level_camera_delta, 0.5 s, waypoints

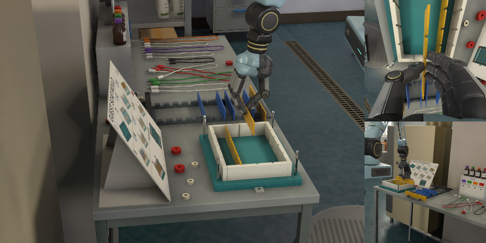R 187 720 1568, -15 99 -4, -98 -15 -11, 0, tips 0 -12 175, 30 9 178, 0 9 177, -30 9 178. Base. Camera 1736, -1 44 90, 100 2 0

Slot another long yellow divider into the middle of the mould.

R498512382498499500500t500522489i500487494m500490495r500487494 B500500500
